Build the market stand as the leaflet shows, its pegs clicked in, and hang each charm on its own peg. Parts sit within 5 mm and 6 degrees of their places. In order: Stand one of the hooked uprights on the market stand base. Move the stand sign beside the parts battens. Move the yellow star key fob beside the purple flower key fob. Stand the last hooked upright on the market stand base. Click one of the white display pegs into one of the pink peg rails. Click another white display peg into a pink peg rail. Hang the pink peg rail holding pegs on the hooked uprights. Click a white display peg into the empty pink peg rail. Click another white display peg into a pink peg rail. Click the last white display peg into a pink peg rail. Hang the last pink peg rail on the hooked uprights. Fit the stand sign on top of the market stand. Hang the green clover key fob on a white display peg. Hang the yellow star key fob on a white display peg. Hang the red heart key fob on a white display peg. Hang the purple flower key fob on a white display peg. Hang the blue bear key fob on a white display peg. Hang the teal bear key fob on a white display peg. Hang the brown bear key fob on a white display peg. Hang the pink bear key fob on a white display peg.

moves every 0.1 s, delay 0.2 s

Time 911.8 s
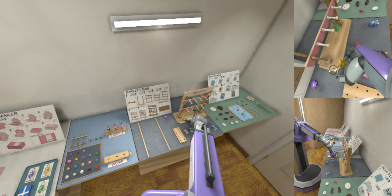C541 R584702408441559555579557524010t517526604i518569605m507533577r492529569l483531561e582652348

R527498513513517518500
R526498515512516517500
R523498516511514516500
R518498514508511513500
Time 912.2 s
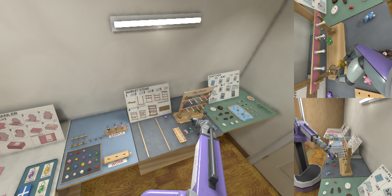C541 R595700413444533576568571519010t517526604i518569605m507533577r492529569l483531561e591658346

R512499510506508509500
R507499506
hold
hold
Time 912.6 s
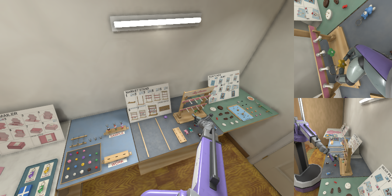C541 R603699419453513588556581518010t517526604i518569605m507533577r492529569l483531561e597663348

hold
hold
Rt501502499m500500499r500501498
hold
hold
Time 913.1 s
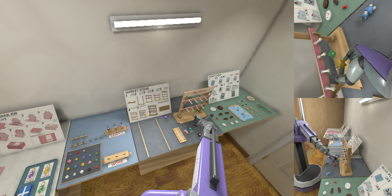C541 R604699420454513588556581518010t517526604i518569605m507533577r492529569l483531561e597663348

hold
hold
R499499500
hold
hold
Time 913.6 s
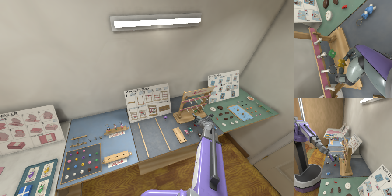C541 R603699420454513588556581518010t518526604i518569605m507533576r492530569l483531561e597663348

hold
R499500501500501501500
R498500503500501502500
R496500507500501503500
R495500510500501504500
R494500512
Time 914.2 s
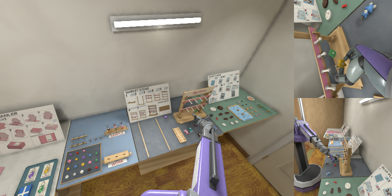C541 R603699420454512588555581517010t518526604i518569605m507533576r492530569l483531561e596663349

R495500512
R496501511
R498502508
R498502505
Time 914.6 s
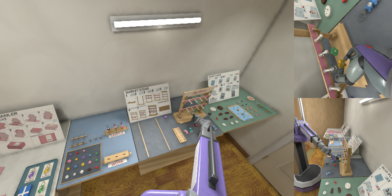C541 R601699425455511588553583517010t518526604i518569605m507533576r492530569l483531561e595664353

R499501503
hold
hold
hold
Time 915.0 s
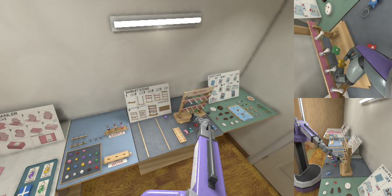C541 R600700427455511588553583517010t518526604i518569605m507533576r492530569l483531561e595665356

Rt500502500i500497499
Rt500501500i500499500r500500499
Rt500499500i500501500r500500501l500500501
Rr499500500l500500499
Rt500499500i500501500r500500499l500500499
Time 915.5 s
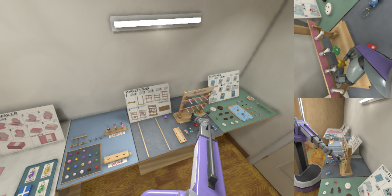C541 R600700428455511588553583517010t518526604i518569605m507533576r492530569l483531561e595665356

Rt500498500i500501500r500500499l501500500
Rt500497500i500503500l500500501
Rt499494502i499506500m500501503r500500503l500500503
Rt498494502i499507500m500502507l500500505
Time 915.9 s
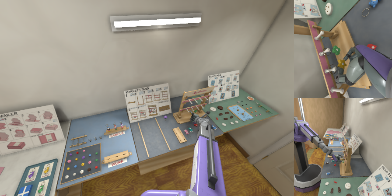C541 R600700428455511588553583517012t518524604i518571606m507533576r492530569l483531560e595665356

Rm500502508r499502505l500500504
Rm500502507r499502504
Rr500501503l500501502
Rr500500502l500501502
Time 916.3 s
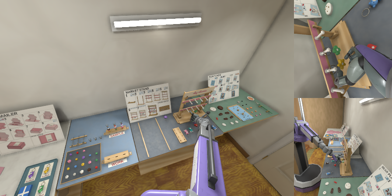C541 R600700428455511588553583517023t517518606i517578606m507535582r492530573l482531564e595665356

Rm500501501r500500503l500501505
R500499498
R502499493
R504499488
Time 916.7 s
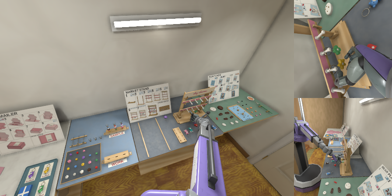C541 R600700428455511588553583517025t516518606i517578606m507536586r491531577l482532569e595665356

R507500481499498497500
R510500477497496493500
R512500477494491486500
R512499482492486480500
